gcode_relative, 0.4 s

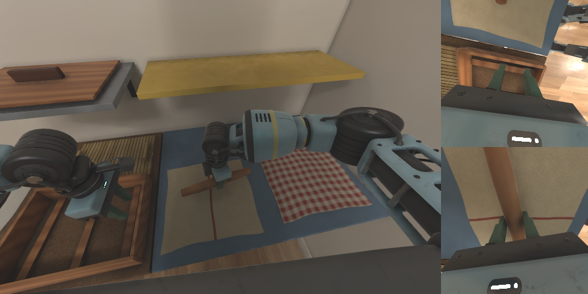R 464 -26 63, 1 0 -100, -96 -28 -1, 33. L 360 223 154, 1 -14 -99, -100 -8 0, 38. Base. Head -6 47. Camera 175 -8 550, 68 -7 -73, -10 -100 0

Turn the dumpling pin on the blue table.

T1 G91 G1 X-16.5 Y31.6 Z-21.6 A-0.2 B0.0 C-8.8 S0.4
